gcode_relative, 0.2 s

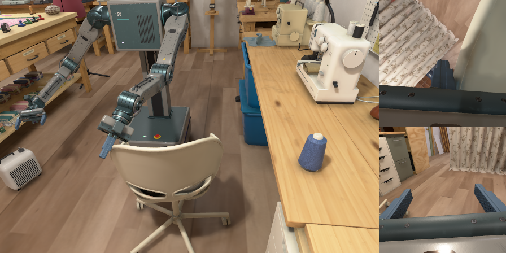R 574 -513 595, 91 41 -7, 41 -91 2, 110. L 954 102 755, 83 -24 -50, -14 78 -61, 0. Camera 1533 485 1275, -82 -13 -56, -12 99 -4

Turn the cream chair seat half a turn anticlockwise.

T2 G91 G1 X17.4 Y43.7 Z1.2 A-0.1 B0.0 C6.6 S0.0
